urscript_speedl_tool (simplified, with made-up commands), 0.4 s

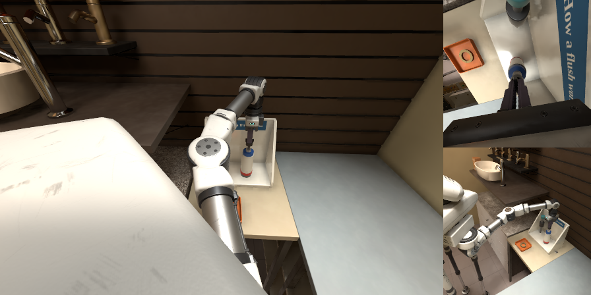R 119 418 631, 1 100 1, 12 -1 99, 6. Base. Head 50 36. Camera 1495, 0 59 81, 100 0 0

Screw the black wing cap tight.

speedl(in_tool([0.000, 0.000, 0.000, 0.00, 0.00, 0.00]), a=5)
rq_move(195)
set_base([0.000, 0.000, 0.000])
set_head([0.00, 0.00])
